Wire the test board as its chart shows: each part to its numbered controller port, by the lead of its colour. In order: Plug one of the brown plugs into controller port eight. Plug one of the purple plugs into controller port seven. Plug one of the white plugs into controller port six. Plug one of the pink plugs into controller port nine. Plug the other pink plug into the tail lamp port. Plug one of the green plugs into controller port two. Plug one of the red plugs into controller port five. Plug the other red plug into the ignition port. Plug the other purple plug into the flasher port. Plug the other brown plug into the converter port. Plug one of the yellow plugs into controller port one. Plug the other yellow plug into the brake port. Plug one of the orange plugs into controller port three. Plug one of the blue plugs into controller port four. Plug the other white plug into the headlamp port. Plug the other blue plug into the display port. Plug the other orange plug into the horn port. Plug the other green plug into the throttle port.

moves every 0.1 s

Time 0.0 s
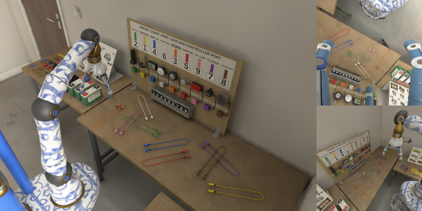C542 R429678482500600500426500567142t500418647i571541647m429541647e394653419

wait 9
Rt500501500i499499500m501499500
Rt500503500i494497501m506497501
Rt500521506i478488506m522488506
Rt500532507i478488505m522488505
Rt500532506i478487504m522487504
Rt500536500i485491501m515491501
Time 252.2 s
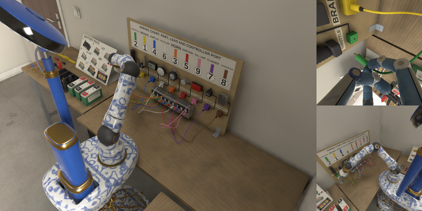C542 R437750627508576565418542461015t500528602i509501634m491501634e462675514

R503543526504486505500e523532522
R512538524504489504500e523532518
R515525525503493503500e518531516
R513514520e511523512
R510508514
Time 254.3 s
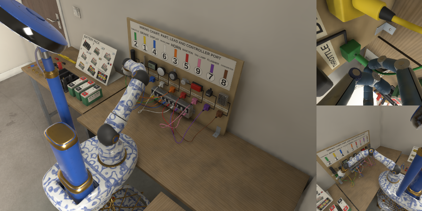C542 R446765643495574568423540451015t500528602i509502634m491502634e473696527

R506497504502502498500
R507498506503503498500
R508499508503503497500
R509499509503502497500
Ri487493491m512493491
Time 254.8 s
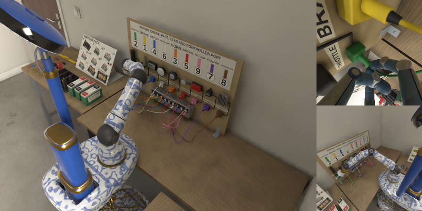C542 R448764645500571570423545455018t500529602i509507635m491506635e470694527

Rm513493491
hold
hold
R503499500t500476524i498497497m501497497
R500496494t500459530i504499497m495500497
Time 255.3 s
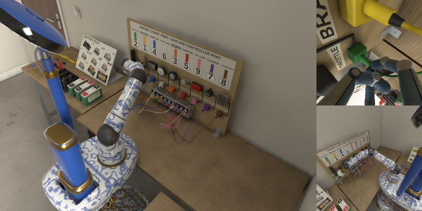C542 R448763644501571571423545455018t500528603i509507635m492507635e470694527

R494491485499501499500t500457525i510503496m489503496
R488483476497500498500t500467511i516508496m484508496
R484472472493499495500t500474504i515510499m485510499
R483462471489498493500t500482503i512508503m488508503e494480485
R480460467486497492500i507505504m493505504e491481487
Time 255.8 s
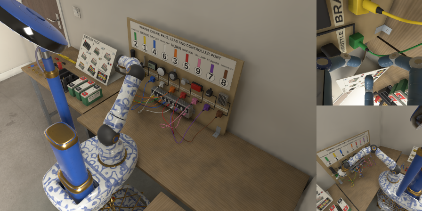C542 R442752633505576565426546451043t500471633i526514632m474515632e467683520

R478465463484497491500e487482489
R476473457483498490500e483483491
R475480453483498490500t500499500
R475485450483498491500
R476489450483499492500
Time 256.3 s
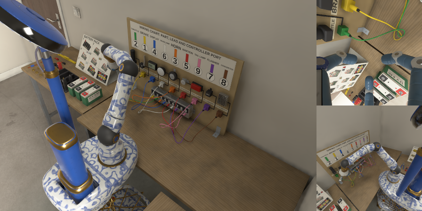C542 R430739610516589542435542436052t500466635i529517635m471517635e459673513

R478492456486500493500
R482494464489500495500
R487496474493500497500
R492497483495500498500
R496499491
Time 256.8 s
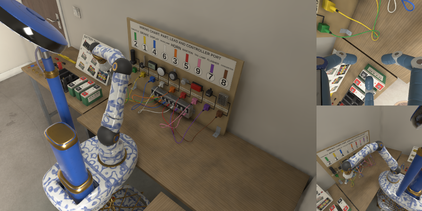C542 R422736593523593528439536430052t500466635i529517635m471517635e453668509

hold
hold
hold
hold
hold
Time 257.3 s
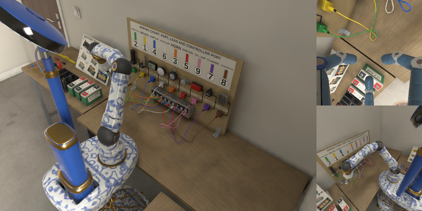C542 R421737592523594527439535429052t500466635i529517635m471517635e453668509

hold
hold
hold
hold
hold
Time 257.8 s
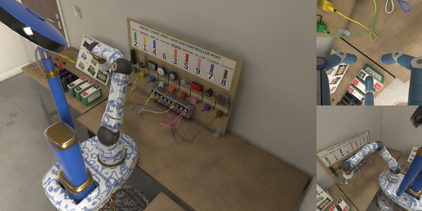C542 R421737592523594527439535429052t500466635i529517635m471517635e453668510

done
